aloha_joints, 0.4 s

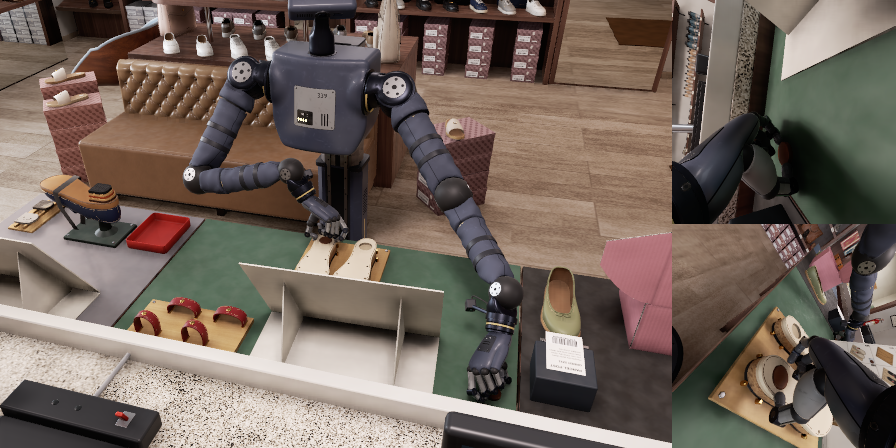R joints 38 19 -80 123 30 -68 -7, 304 97 51, 29 3 -96, -8 100 1, 30, tips 16 16 107, 16 79 107, 6 43 73, -10 40 64, -22 39 58. L joints 44 39 -5 29 65 -42 -92, 654 614 -1, 29 43 -86, -84 55 -1, 19, tips 17 -22 106, 17 -68 107, 6 -44 71, -10 -40 64, -21 -39 57. Torso joints 733. Camera 1548 599 988, -78 -30 -55, -34 94 -1
[0.775, 0.680, -0.094, 0.506, 1.131, -0.740, -1.612, 0.19, 0.017, -0.022, 0.106, 0.017, -0.068, 0.107, 0.006, -0.044, 0.071, -0.010, -0.040, 0.064, -0.021, -0.039, 0.057, 0.665, 0.333, -1.392, 2.155, 0.528, -1.189, -0.129, 0.32, 0.016, 0.016, 0.107, 0.016, 0.079, 0.107, 0.006, 0.043, 0.073, -0.010, 0.040, 0.064, -0.022, 0.039, 0.058, 0.733]

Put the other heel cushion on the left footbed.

[0.713, 0.715, -0.098, 0.644, 1.103, -0.779, -1.499, 0.17, 0.016, -0.023, 0.106, 0.017, -0.065, 0.107, 0.006, -0.044, 0.068, -0.010, -0.041, 0.061, -0.020, -0.039, 0.055, 0.694, 0.327, -1.369, 2.183, 0.563, -1.227, -0.119, 0.31, 0.017, 0.013, 0.119, 0.015, 0.083, 0.120, 0.006, 0.043, 0.072, -0.010, 0.040, 0.063, -0.021, 0.039, 0.057, 0.733]
